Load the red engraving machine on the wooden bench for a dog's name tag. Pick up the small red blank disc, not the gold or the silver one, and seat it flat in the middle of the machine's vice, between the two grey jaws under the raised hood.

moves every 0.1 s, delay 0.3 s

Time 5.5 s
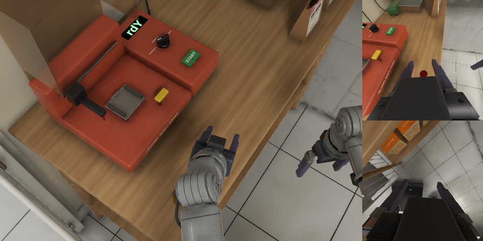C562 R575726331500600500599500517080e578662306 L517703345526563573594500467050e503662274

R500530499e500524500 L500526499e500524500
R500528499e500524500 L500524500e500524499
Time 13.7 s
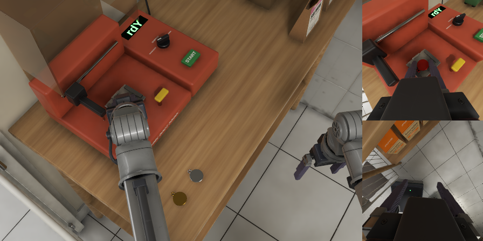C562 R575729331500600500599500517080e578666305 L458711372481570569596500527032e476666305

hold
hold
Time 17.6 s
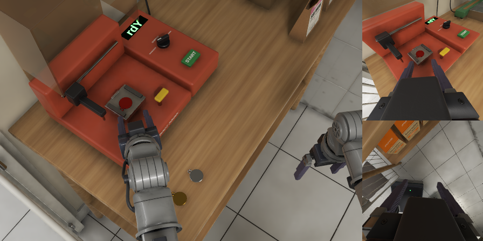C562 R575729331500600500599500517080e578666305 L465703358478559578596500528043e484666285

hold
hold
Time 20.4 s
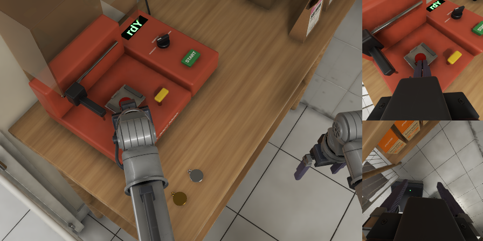C562 R575729330500600500599500517080e578666305 L461712368481572566596500528002e479666302

hold
L500499501
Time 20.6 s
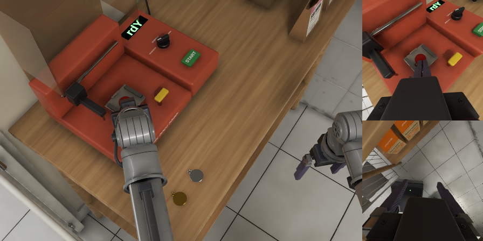C562 R575729330500600500599500517080e578666305 L461712369481572566596500527002e478666303

hold
hold
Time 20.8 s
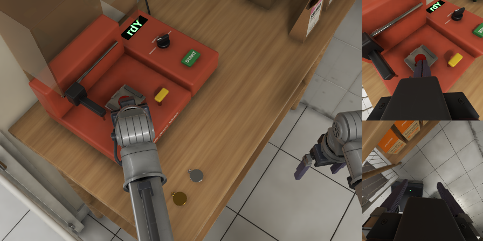C562 R575729330500600500599500517080e578666305 L461712370481572566596500527002e478666304

hold
L500495499503500501500
L501491498505500501500
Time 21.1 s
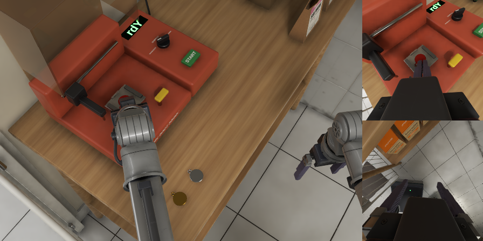C562 R575729331500600500599500517080e578666305 L460712370481572567596500527002e478666304

L501486496508500502500
L503483493510500503540
L508478483512500504540
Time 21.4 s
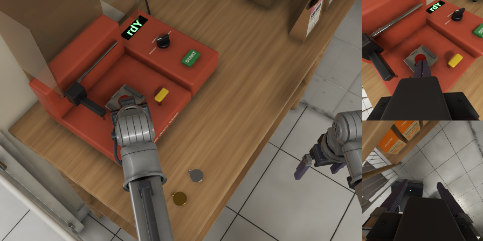C562 R575729331500600500599500517080e578666305 L460711370481571567596500528002e478666303

L514476473513500503540
L519479463511500503540
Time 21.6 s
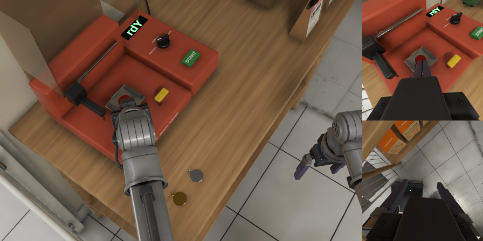C562 R575729331500600500599500517080e578666305 L461709369480568570596500528002e479666301

L521485459507500502540
L523490457505500501540
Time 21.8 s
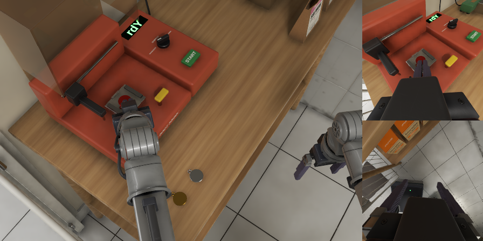C562 R575729331500600500599500517080e578666305 L462706367478562575596500527002e481666295

L522493458503500501540
L518496463502500501540
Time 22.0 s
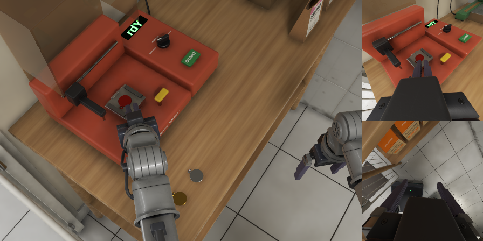C562 R575729331500600500599500517080e578666305 L465701360477555580596500528010e485666286

L515498471501500500540
L509499483500500500534
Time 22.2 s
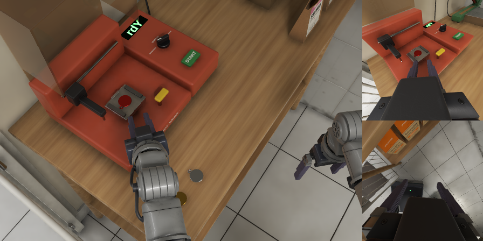C562 R575729331500600500599500517080e578666305 L470699352477552582596500528028e490666276

L503499494500500500500
hold
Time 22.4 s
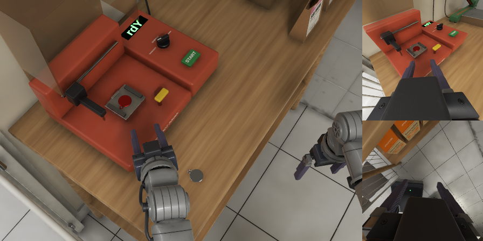C562 R575729330500600500599500517080e578666305 L474699344476551583596501528046e493666268

hold
hold
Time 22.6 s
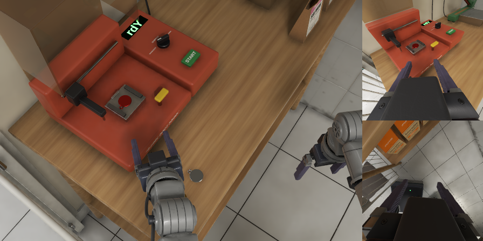C562 R575729330500600500599500517080e578666305 L476698340476551583596500528064e495666263

L500499499
hold
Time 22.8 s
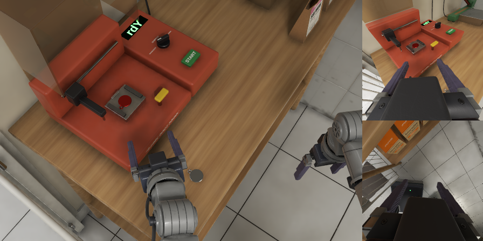C562 R575729330500600500599500517080e578666305 L476698340476551583596500528080e495666263

hold
hold
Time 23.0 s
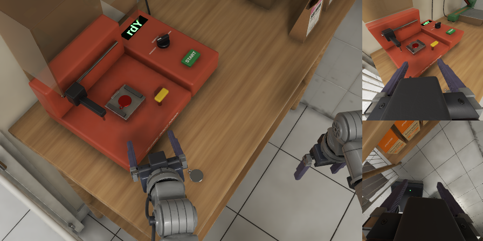C562 R575729330500600500599500517080e578666305 L476698340476551583596500528080e495666263

hold
hold
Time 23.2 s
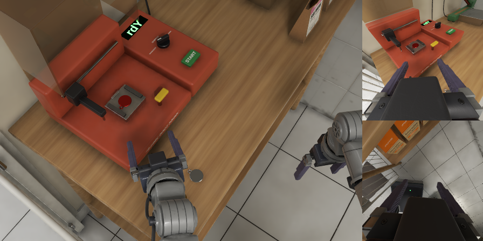C562 R575729330500600500599500517080e578666305 L476698340476551583596500528080e495666263

hold
hold
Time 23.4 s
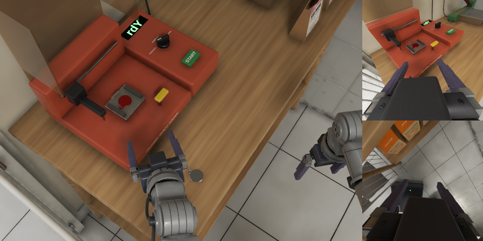C562 R575729330500600500599500517080e578666305 L476698340476551583596500528080e495666263

hold
hold
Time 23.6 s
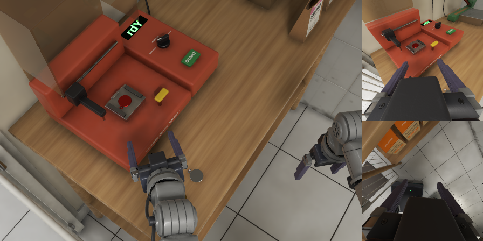C562 R575729330500600500599500517080e578666305 L476698340476551583596500528080e495666263

done
